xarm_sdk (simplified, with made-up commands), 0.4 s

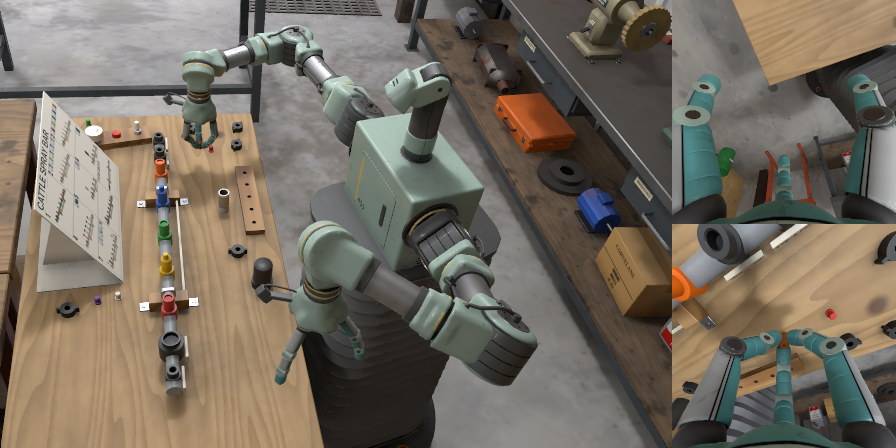R 346 -541 975, 0 0 -100, -93 -36 0, 7, tips 0 -11 146, 10 6 146, -10 5 146. L 380 325 1215, 0 0 -100, 0 -100 0, 142, tips 0 82 147, 71 -41 147, -71 -41 147. Base. Camera 709 892 2154, -36 -61 -70, -91 39 13
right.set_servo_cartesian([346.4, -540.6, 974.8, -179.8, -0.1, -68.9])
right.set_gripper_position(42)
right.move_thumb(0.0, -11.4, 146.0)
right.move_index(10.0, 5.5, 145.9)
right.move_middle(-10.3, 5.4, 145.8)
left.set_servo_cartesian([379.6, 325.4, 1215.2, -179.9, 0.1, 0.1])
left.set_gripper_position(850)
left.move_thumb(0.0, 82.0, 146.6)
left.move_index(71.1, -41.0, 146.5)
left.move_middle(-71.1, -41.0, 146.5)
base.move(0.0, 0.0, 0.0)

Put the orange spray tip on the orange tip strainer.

right.set_servo_cartesian([427.3, -503.1, 1025.5, -179.9, 0.0, -68.5])
right.set_gripper_position(0)
right.move_thumb(0.0, -3.0, 141.9)
right.move_index(0.4, 0.2, 140.1)
right.move_middle(-0.6, 0.3, 140.1)
left.set_servo_cartesian([380.8, 325.6, 1214.8, -180.0, 0.1, 0.1])
base.move(-0.1, 0.0, 0.0)
